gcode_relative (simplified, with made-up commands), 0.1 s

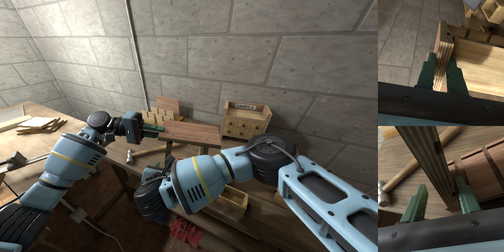R 547 71 894, 87 -2 -50, -16 -96 -23, 44. L 565 65 1058, -15 -98 -13, 2 13 -99, 18. Base. Head -4 35. Camera 201 -7 1332, 82 -6 -57, -7 -100 0

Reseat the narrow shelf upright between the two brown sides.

T1 G91 G1 X1.8 Y-1.2 Z-0.1 A-0.5 B-1.0 C0.0 S3.5
T2 G91 G1 X0.0 Y0.0 Z0.0 A0.0 B0.0 C0.0 S0.0
